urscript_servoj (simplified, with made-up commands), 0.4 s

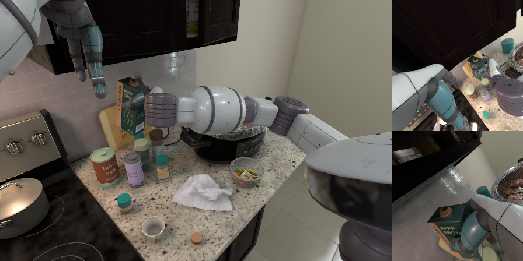R joints 124 20 -78 103 22 -97 158, 867 89 310, 81 46 -36, 48 -87 -3, 51, tips 21 22 153, 30 93 154, 6 93 154. L joints 155 51 -77 103 -90 101 -128, 657 225 467, 0 0 -100, -100 0 0, 119, tips 21 14 152, 30 -130 154, 6 -130 154. Torso joints 366. Camera 136 278 620, 73 -45 -51, -52 -85 0
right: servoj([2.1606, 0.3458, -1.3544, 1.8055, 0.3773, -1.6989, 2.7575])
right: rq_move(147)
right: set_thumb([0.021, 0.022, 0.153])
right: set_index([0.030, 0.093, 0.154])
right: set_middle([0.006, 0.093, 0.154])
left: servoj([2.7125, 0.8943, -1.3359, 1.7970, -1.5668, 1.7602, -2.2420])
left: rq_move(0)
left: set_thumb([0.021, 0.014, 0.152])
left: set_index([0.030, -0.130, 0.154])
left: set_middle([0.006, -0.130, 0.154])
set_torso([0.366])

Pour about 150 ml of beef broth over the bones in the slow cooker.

right: servoj([2.1549, 0.4825, -1.1977, 1.9248, 0.6286, -1.7660, 2.7444])
right: rq_move(178)
right: set_thumb([0.025, 0.048, 0.148])
right: set_index([0.030, 0.075, 0.150])
right: set_middle([0.006, 0.082, 0.151])
